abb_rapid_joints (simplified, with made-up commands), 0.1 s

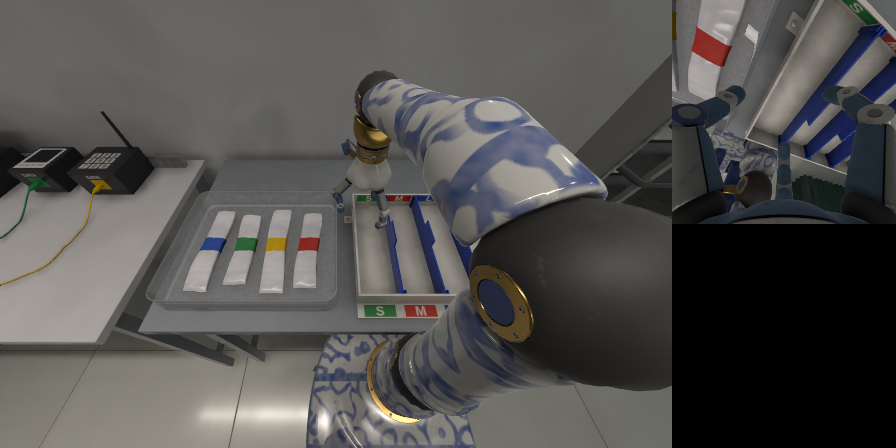R joints 24 -5 36 106 2 78 101, 386 82 166, 1 -1 -100, 0 -100 1, 97, tips 0 -56 147, 49 28 147, -49 28 147. Torso joints 463. Base. Head 0 52. Camera 15 151 569, 62 0 -78, 0 -100 0
MoveAbsJ [23.7,-5.2,35.6,106.4,2.3,77.7,101.4], v10, fine, tool0;
g_MoveTo 96.7;
Set_thumb [0.0,-56.2,146.6];
Set_index [48.7,28.2,146.7];
Set_middle [-48.9,28.3,146.8];
Set_torso [463.1];
Set_base [0.0,0.0,0.0];
Set_head [0.0,51.6];

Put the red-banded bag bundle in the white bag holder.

MoveAbsJ [19.0,-0.2,41.2,104.9,-0.2,74.8,112.2], v300, fine, tool0;
g_MoveTo 97.1;
Set_thumb [0.0,-56.2,146.5];
Set_index [48.5,28.3,146.5];
Set_middle [-49.2,28.5,146.8];
Set_base [0.0,-0.1,0.0];
Set_head [-0.1,51.5];
